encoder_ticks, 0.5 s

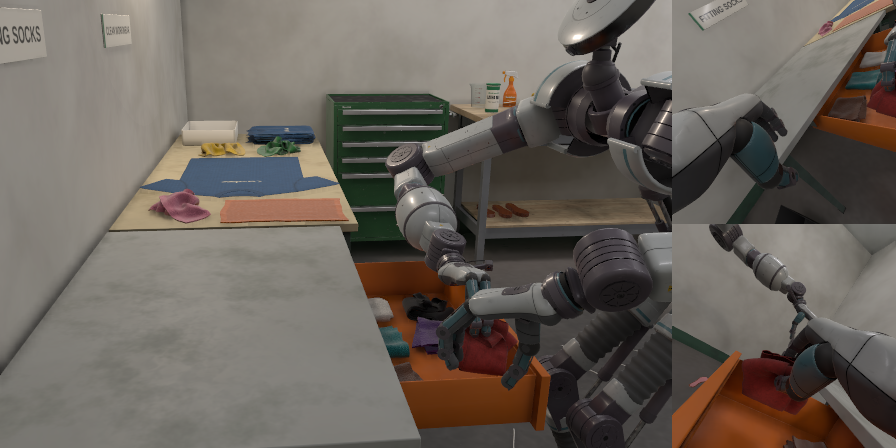R joints 93 34 -102 119 -43 -6 101, 463 221 811, 5 68 -73, 5 73 69, 10, tips 24 44 152, 30 75 154, 6 74 154. L joints 145 103 -123 115 107 -40 -35, 568 507 902, 17 -12 -98, -80 57 -20, 64, tips 21 -16 153, 30 -100 155, 6 -100 155. Torso joints 395. Base. Camera 906 1321 1394, -13 -94 -30, -99 13 1
3101,2430,893,3404,1554,1985,3192,10,24,44,152,30,75,154,6,74,154,3693,3221,652,3352,3265,1589,1653,64,21,-16,153,30,-100,155,6,-100,155,395,0,0,2048

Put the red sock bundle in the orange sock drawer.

3069,2428,915,3384,1542,2022,3184,0,22,51,150,29,70,153,6,71,153,3693,3221,652,3353,3265,1589,1653,64,21,-16,153,30,-100,155,6,-100,155,395,0,0,2048
